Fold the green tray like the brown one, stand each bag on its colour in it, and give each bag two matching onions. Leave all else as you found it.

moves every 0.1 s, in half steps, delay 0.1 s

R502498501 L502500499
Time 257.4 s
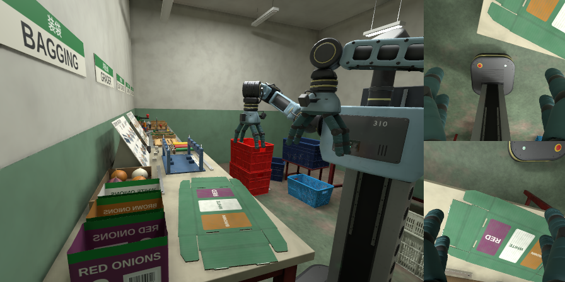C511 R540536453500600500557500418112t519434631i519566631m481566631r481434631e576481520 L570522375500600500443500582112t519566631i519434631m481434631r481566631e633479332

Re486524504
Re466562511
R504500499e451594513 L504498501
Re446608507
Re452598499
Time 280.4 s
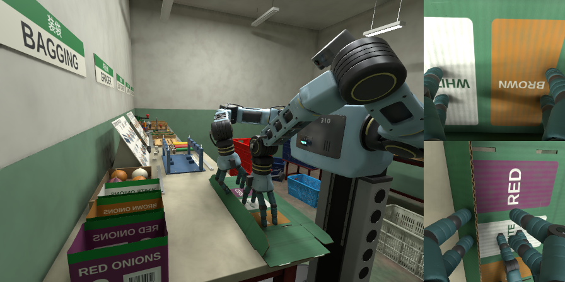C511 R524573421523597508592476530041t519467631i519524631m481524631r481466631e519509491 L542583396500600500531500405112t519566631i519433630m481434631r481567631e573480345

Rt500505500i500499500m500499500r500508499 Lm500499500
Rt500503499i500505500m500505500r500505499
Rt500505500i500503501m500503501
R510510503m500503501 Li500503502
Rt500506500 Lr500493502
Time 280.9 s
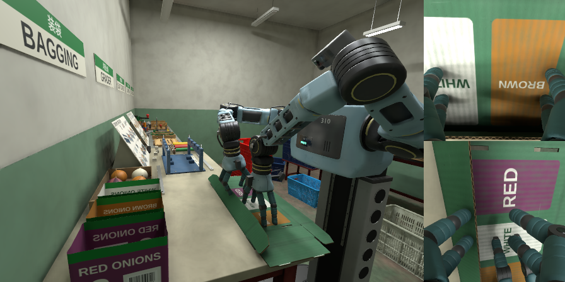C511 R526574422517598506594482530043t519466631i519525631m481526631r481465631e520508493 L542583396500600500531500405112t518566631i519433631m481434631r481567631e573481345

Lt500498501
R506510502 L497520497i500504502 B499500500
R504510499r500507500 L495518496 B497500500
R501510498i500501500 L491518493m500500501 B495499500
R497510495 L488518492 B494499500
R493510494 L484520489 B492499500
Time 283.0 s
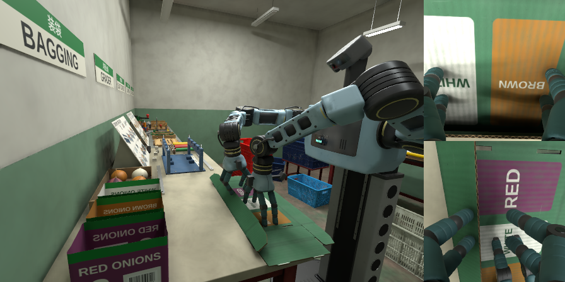C511 R527575422518598506594481530038t519468631i519522630m481522630r481467631e541511491 L543583397500600500530500405112t518566631i519434631m481433630r481566631e592489353

R477508485t500503500i500505501m500505501r500506500e502504470 L471518483m500502502e490518507 B488498500
R479508486i500504501m500504501r500505500e504502472 L473518484e490516507 B489498500
R483510487t500502500i500504501m500504501r500505500 L477520487 B491499500
R484510489i500503500r500504500 L479520488i500506502m500503501 B492499500
R488510490 L482520491 B493499500
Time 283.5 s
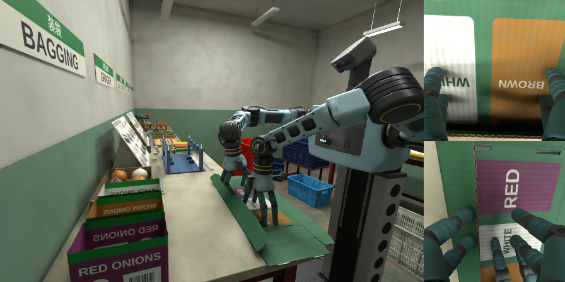C511 R527574422518598506593481530044t519468631i519528631m481528631r481466631e546511489 L543583397500600500530500405112t519566631i519434632m481433631r481566631e595491355

R491510493i500502500m500502500 L486520492 B495499500
R495510495
Rr500504500 L493520496i500506502m500503501
Rr500503500 Li500506501
Rt499501500
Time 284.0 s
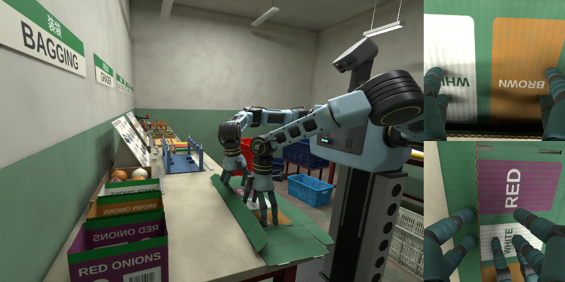C511 R527575422518598506594481530045t519469631i519530631m481530631r481467631e548511487 L542583397500600500530500405112t519566631i519434631m481433631r481566631e596492357

R502508499 Lm500504501
hold
hold
R499502498500500500500t500502500i500497500m500497500r500503500 L499502498500500500500t499497501
R495498496 L499504498
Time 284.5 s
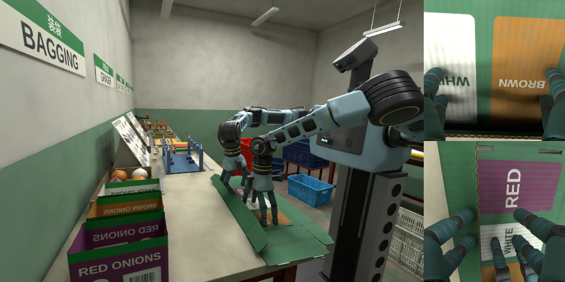C511 R527575422518598506594481530045t518469631i519529631m481530631r481468631e548511487 L542583397500600500531500405112t519566631i519434631m481433630r481566631e596492357

R483484495499502502500 L499514498m500505502
R479464494498504506500 L500520500i500505502r500493502
R487442501494504519500 L500522500e495520496
R512432510491504533500 Li500504502
R554440524487504544500
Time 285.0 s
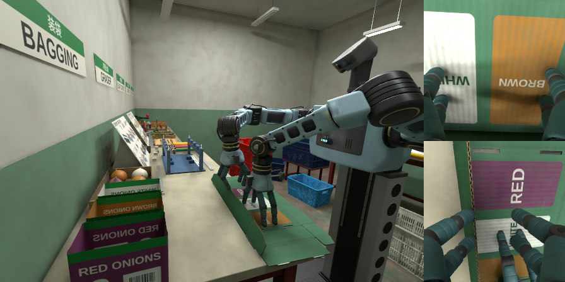C511 R524568421512599504595487528041t519470631i519527631m481527631r481469631e548509488 L542583397500600500531500405112t519566631i519435631m481433631r481566631e596492357

R593460533485502546500t500499500i500503500m500503500e504448601 Li500504503
R626488538485500544500i500504500m500504500r500499500 Lm500505503
R645512539487500538500
R654524542488500534500t500499500
R651534541489500530500 Li500504501m500506502
